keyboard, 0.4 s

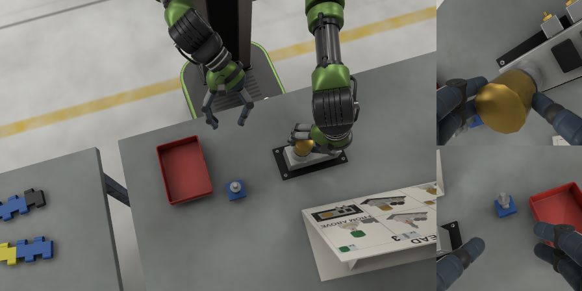R -30 833 363, 1 79 -62, -100 0 -1, 47, tips 0 -33 145, 12 32 147, -12 32 147. L 170 908 322, -35 93 14, 85 37 -37, 41, tips 0 29 144, 12 -29 146, -12 -30 147. Base. Camera 1044, -6 94 34, 100 6 0

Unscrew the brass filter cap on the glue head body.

L> a1 w3 q47 x15
